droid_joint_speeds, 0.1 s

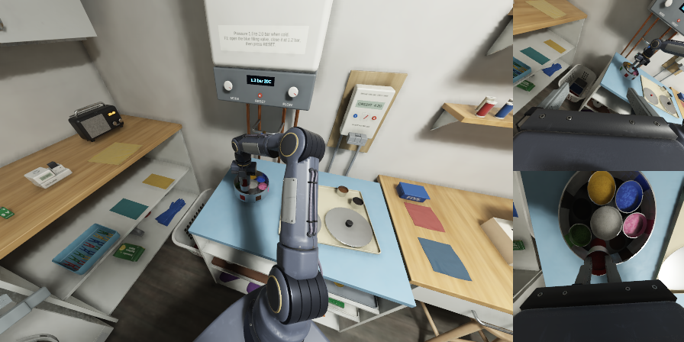R joints 29 36 15 77 -31 66 45, 518 -405 888, -1 0 -100, -75 -66 0, 24. L joints 16 -9 -13 121 54 61 91, 396 231 1088, 58 -70 -41, -61 -71 35, 110. Torso joints 466. Base. Head -41 41. Camera 35 -56 1487, 56 -50 -66, -66 -75 0

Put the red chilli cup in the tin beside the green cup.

[0.01, 0.08, -0.04, 0.05, -0.03, -0.13, 0.02, 0.74, 0.00, 0.00, 0.00, 0.00, 0.00, 0.00, 0.00, 0.00, 0.000, 0.000, 0.000, 0.00, 0.00, 0.00]
